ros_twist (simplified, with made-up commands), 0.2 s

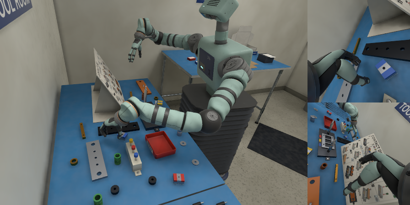R 491 -167 241, 0 0 -100, 63 77 0, 81, tips 13 -10 103, 18 89 104, 3 90 105. L 645 284 48, 0 -1 -100, -89 45 0, 49, tips 12 -8 105, 18 -70 106, 4 -70 105. Base. Camera 629 914 619, -21 -82 -53, -98 20 7

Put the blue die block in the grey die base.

right_twist: {linear: {x: 0.000, y: 0.000, z: 0.000}, angular: {x: 0.00, y: 0.00, z: 0.00}}
right_gripper: {position: 0.081}
right_thumb: {thumb_x: 0.000, thumb_y: 0.000, thumb_z: 0.000}
right_index: {index_x: 0.000, index_y: 0.000, index_z: 0.000}
right_middle: {middle_x: 0.000, middle_y: 0.000, middle_z: 0.000}
left_twist: {linear: {x: -0.068, y: -0.050, z: 0.044}, angular: {x: 0.00, y: 0.01, z: -0.09}}
left_gripper: {position: 0.050}
left_thumb: {thumb_x: 0.000, thumb_y: 0.000, thumb_z: 0.000}
left_index: {index_x: 0.000, index_y: 0.000, index_z: 0.000}
left_middle: {middle_x: 0.000, middle_y: 0.000, middle_z: 0.000}
cmd_vel: {linear: {x: 0.000, y: 0.000}, angular: {z: 0.00}}
